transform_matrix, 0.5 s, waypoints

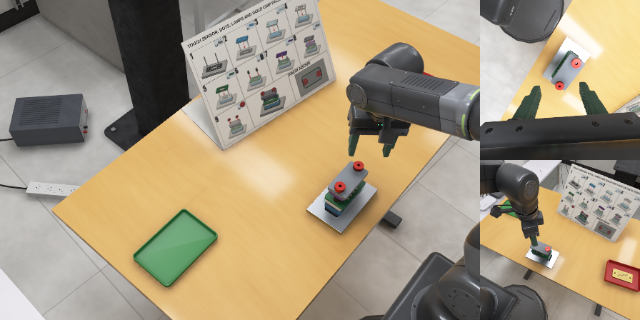R 375 -112 1012, 0 0 -100, 77 64 0, 60. Base. Camera 133 565 1863, 40 -45 -80, -75 -66 0
matrix: -0.635 0.772 0.002 0.375 0.772 0.635 0.003 -0.112 0.000 0.003 -1.000 1.012; gripper: 0.060
base: 0.000 0.000 0.000

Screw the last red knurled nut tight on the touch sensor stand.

matrix: -0.723 0.691 0.000 0.373 0.691 0.723 0.003 -0.115 0.002 0.002 -1.000 1.016
